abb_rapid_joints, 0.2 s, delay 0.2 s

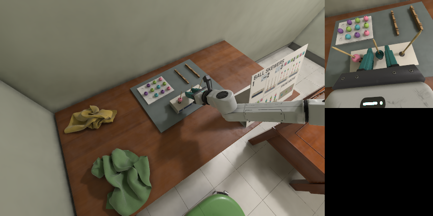R joints 87 68 -139 99 -31 -24 -77, 798 -190 88, 79 6 -61, 7 -100 1, 34. Torso joints 563. Base. Head -30 60. Camera 500 161 667, 43 -25 -87, -50 -87 0
MoveAbsJ [87.3,68.5,-138.5,98.8,-31.3,-24.1,-76.9], vmax, fine, tool0;
g_MoveTo 33.8;
Set_torso [562.9];
Set_base [0.0,0.0,0.0];
Set_head [-30.1,60.0];

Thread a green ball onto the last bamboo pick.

MoveAbsJ [86.8,71.2,-138.8,101.6,-29.5,-25.5,-76.5], vmax, fine, tool0;
g_MoveTo 34.6;
